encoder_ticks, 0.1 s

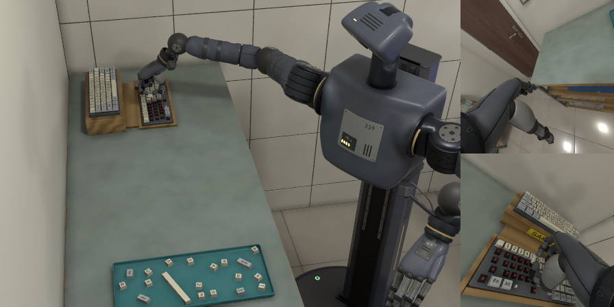R joints 119 129 -100 76 73 -61 -7, 152 -820 65, 0 -1 -100, 68 -73 1, 4, tips 18 33 106, 18 59 108, 6 45 63, -10 42 56, -22 42 51. L joints 78 83 -58 125 77 -80 41, 460 351 223, 0 0 -100, -100 0 0, 96, tips 15 12 123, 21 -106 124, 4 -106 125, -13 -107 122, -28 -104 102. Torso joints 680. Base. Camera 1396 694 1284, -59 -54 -61, -68 74 1
3399,3519,913,2909,2884,1359,1966,4,18,33,106,18,59,108,6,45,63,-10,42,56,-22,42,51,2940,2996,1392,3467,2919,1140,2515,96,15,12,123,21,-106,124,4,-106,125,-13,-107,122,-28,-104,102,680,0,0,2048

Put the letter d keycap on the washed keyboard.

3420,3536,890,2896,2947,1363,1844,1,18,36,104,19,53,105,6,44,63,-11,41,57,-21,41,52,2940,2996,1392,3467,2919,1140,2515,96,15,12,123,21,-106,124,4,-106,125,-13,-107,122,-28,-104,102,680,0,0,2048
